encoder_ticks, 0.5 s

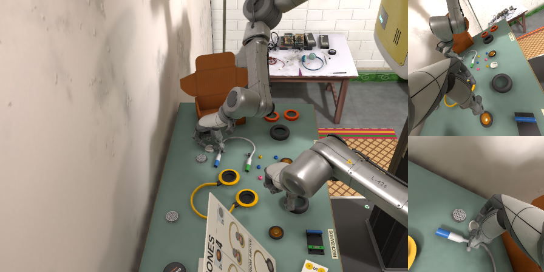R joints 58 23 -99 90 23 -80 123, 597 -24 11, 0 0 -100, 93 -37 0, 11, tips 16 31 122, 18 69 123, 7 47 77, -11 44 68. L joints -3 53 -26 132 61 -62 -27, 394 250 87, 0 0 -100, -34 94 0, 20, tips 15 -25 123, 17 -75 124, 6 -47 81, -11 -43 71. Torso joints 849. Camera 528 898 887, 7 -74 -67, -100 -3 -6
2707,2304,921,3074,2306,1134,3453,11,16,31,122,18,69,123,7,47,77,-11,44,68,2012,2656,1753,3547,2739,1344,1736,20,15,-25,123,17,-75,124,6,-47,81,-11,-43,71,849

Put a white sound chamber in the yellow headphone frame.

2726,2321,938,3133,2317,1099,3441,0,17,37,121,19,63,121,7,47,71,-11,46,63,2012,2656,1753,3547,2739,1344,1736,18,16,-27,122,18,-74,123,6,-47,79,-10,-43,71,849
